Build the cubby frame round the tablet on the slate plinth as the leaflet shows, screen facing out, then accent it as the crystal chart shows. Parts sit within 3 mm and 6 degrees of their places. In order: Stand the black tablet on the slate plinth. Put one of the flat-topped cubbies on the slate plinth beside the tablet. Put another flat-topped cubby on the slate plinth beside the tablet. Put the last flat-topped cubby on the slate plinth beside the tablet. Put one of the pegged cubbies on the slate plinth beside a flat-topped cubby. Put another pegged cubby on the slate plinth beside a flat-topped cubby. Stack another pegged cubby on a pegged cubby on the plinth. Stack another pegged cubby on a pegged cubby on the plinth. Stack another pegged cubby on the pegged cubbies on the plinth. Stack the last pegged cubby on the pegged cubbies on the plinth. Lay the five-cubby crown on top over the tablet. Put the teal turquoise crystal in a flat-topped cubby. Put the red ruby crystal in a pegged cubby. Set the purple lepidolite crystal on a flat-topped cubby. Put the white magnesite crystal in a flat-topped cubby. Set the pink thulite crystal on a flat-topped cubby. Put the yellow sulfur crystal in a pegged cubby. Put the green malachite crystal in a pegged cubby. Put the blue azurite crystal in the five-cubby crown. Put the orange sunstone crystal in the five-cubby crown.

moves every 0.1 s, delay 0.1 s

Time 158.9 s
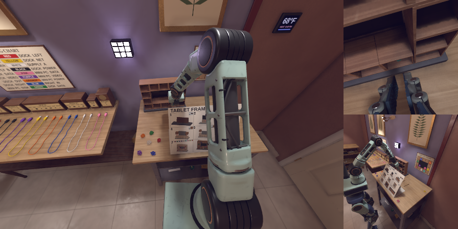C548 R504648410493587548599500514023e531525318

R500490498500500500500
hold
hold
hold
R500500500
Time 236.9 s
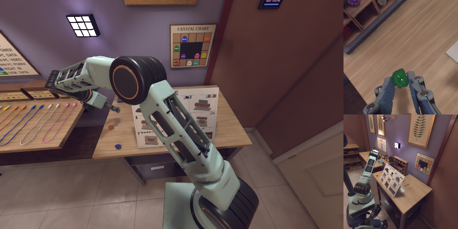C548 R418616367518587545593501463025e484534304

R492468549512475497500
R491474551512476499500
R492484549510479500500
R493492544508483500500
R494499533505489500500
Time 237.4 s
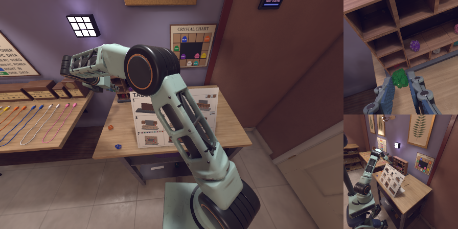C549 R413602395495575566600500508025e492531309

R496502521503494501500
R498502510
hold
hold
hold
R499501505
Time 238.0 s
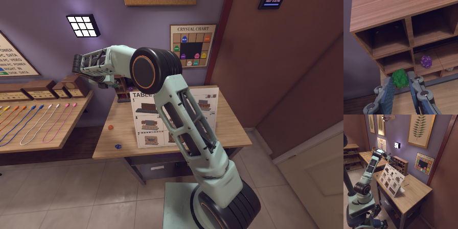C549 R412603401491573567599500513025e493533311

R499502511
R498503516
R498502517501499500500
R498503514
R499503511
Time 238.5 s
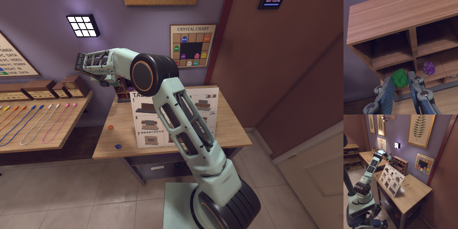C549 R411604408491573568599500514025e490538314

R499504506
R499502504500500500510
R499501501500500500505
hold
hold
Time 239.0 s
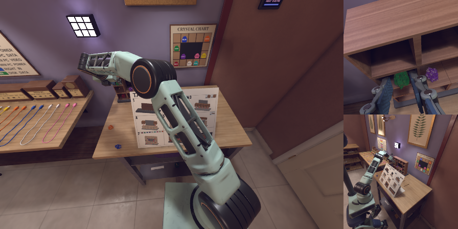C549 R410605410491573568599500514031e490540315

R500500499499500500500
R501499493497500500500
R502498487495500499500
R503498485492500499500
R502500487490500499500
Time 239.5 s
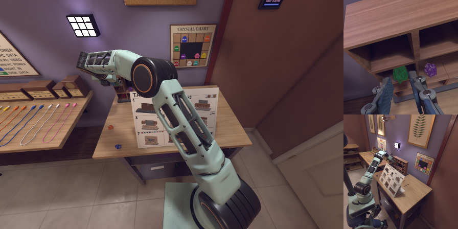C548 R411605407491577563599500514030e491539315

R502500493492500499500
hold
hold
R500500500500500500484
hold
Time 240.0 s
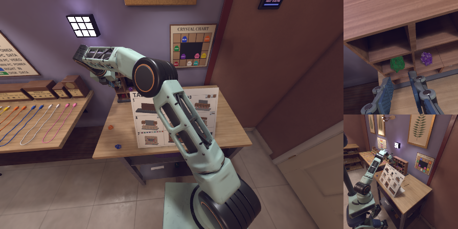C549 R412605404492582556599500514030e491540316

hold
hold
R500500501
R499500504
R499501507
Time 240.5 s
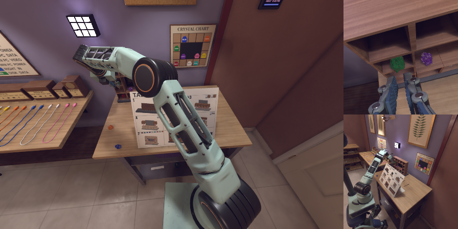C548 R411604404492582556599500514014e490541317

R499501509
R499501510501500500500
R498501509
R499500507
hold
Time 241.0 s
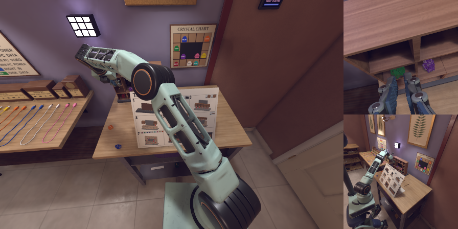C549 R411605409492582557599500514014e488545318

R500500501
hold
hold
R499500502
R498500505
R498500505
